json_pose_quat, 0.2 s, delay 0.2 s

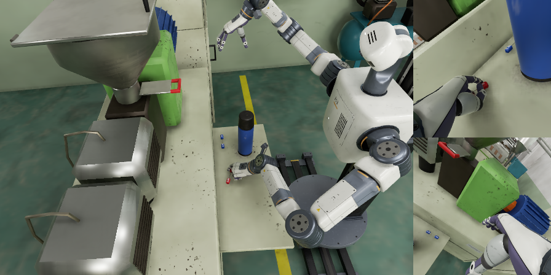R 486 -392 485, 0 0 -100, 100 0 0, 96, tips 15 -12 123, 21 106 124, 4 106 125, -13 107 122, -28 104 102. L 494 -22 7, 0 -14 -99, -94 34 -5, 0, tips 33 -78 94, 29 -110 121, 5 -40 64, -10 -37 59, -22 -37 55. Camera 595 689 1074, 4 -68 -74, -100 4 -8
{"right": {"position": [0.486, -0.392, 0.485], "rotation": [0.000, -0.707, -0.707, 0.000], "gripper": 0.096, "thumb": [0.015, -0.012, 0.123], "index": [0.021, 0.106, 0.124], "middle": [0.004, 0.106, 0.125], "ring": [-0.013, 0.107, 0.122], "little": [-0.028, 0.104, 0.102]}, "left": {"position": [0.494, -0.022, 0.007], "rotation": [0.039, 0.572, -0.817, 0.057], "gripper": 0.000, "thumb": [0.033, -0.078, 0.094], "index": [0.029, -0.110, 0.121], "middle": [0.005, -0.040, 0.064], "ring": [-0.010, -0.037, 0.059], "little": [-0.022, -0.037, 0.055]}}

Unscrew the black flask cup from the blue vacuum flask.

{"left": {"position": [0.468, -0.015, 0.010], "rotation": [0.043, 0.573, -0.816, 0.063], "thumb": [0.034, -0.078, 0.094]}}
